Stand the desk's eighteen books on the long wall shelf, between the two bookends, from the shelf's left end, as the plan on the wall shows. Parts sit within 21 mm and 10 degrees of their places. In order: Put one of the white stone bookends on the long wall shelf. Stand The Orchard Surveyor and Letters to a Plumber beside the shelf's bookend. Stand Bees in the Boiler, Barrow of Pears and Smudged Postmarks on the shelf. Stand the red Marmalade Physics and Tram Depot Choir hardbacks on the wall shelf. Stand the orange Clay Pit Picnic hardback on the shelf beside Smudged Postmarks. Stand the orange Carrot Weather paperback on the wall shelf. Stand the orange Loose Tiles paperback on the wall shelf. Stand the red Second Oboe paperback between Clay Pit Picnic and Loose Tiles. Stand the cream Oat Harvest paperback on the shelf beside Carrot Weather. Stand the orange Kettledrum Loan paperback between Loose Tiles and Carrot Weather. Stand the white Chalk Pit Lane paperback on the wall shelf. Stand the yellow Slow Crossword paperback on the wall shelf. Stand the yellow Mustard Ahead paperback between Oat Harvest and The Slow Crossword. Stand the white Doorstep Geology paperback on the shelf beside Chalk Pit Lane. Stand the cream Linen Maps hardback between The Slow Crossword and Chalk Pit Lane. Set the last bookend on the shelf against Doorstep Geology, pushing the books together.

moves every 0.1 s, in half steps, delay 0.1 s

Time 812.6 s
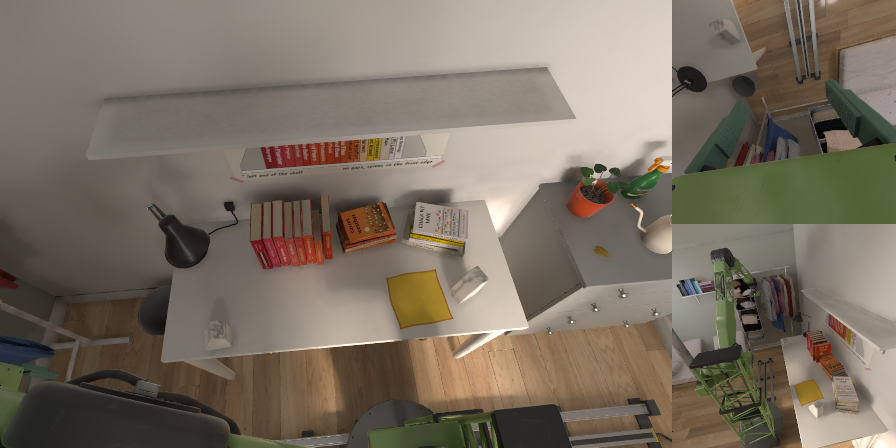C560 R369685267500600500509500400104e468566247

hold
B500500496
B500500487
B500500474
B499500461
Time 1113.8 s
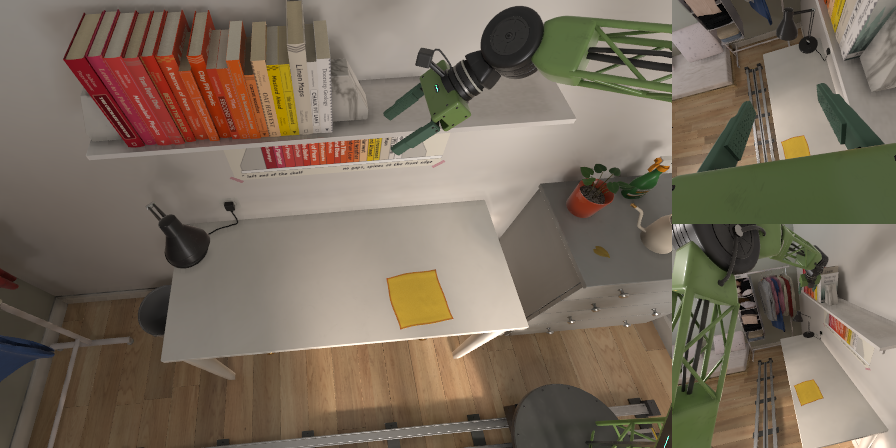C560 R529635383429570494491500600082e663572316

R501500492
hold
hold
hold
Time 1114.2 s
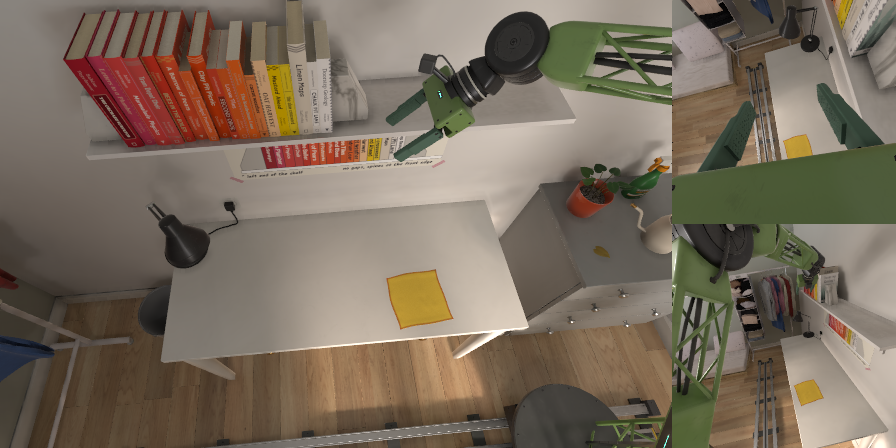C560 R529635380429570494491500600082e664571314

hold
hold
hold
hold
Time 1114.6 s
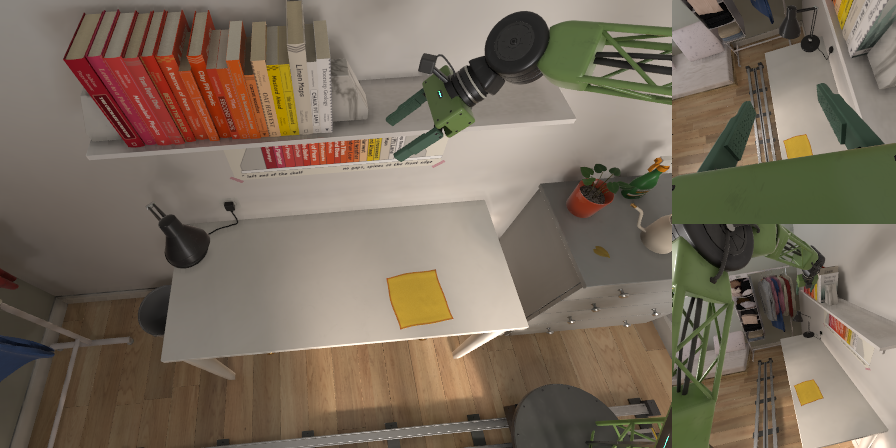C560 R529635380429570494491500600082e664571314

hold
hold
hold
hold
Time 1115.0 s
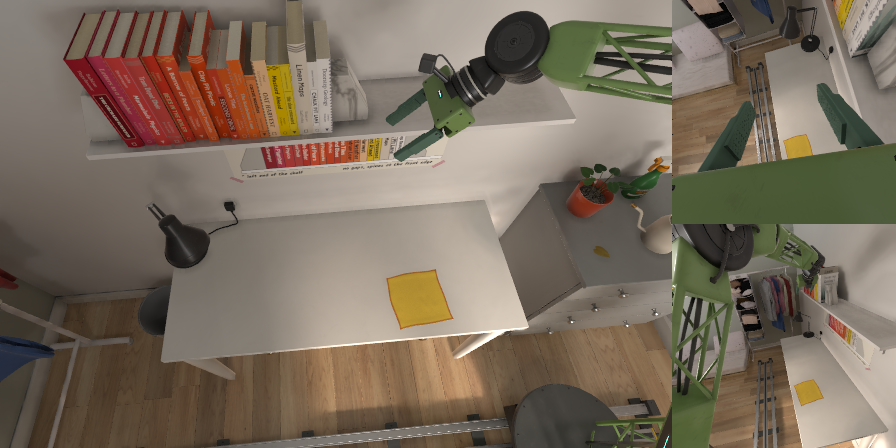C560 R529635380429570494491500600082e664571314

done
